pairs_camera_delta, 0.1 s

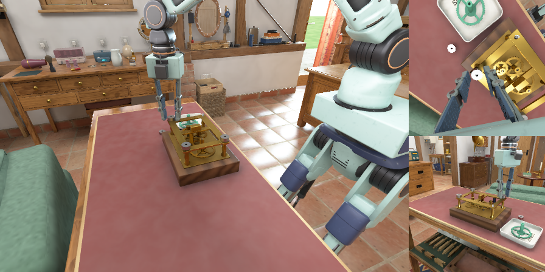R -110 -74 694, 1 85 52, 99 7 -13, 34. Base. Camera 428, -1 -86 -52

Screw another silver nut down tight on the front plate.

position x=+0 y=-1 z=+0 rotation rx=-0.4 ry=-25.4 rz=-15.2
